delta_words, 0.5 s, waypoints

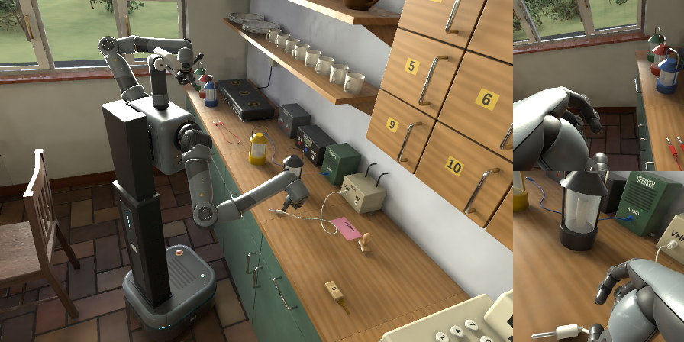R 205 946 1111, -32 93 18, 64 7 77, 13, tips 17 26 108, 26 67 109, 6 44 75, -13 40 67. L -305 658 1725, 32 91 26, 73 -7 -67, 13, tips 17 -26 107, 26 -67 109, 6 -44 75, -13 -40 67. Base. Camera 1892, 4 57 82, 100 -7 0

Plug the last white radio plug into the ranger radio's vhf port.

R left 7 down 2 near 4 ccw 5 close 1t500500500i500500500m500500499r500500500 L right 0 open 1t500501501i500499500m500500501r500499500
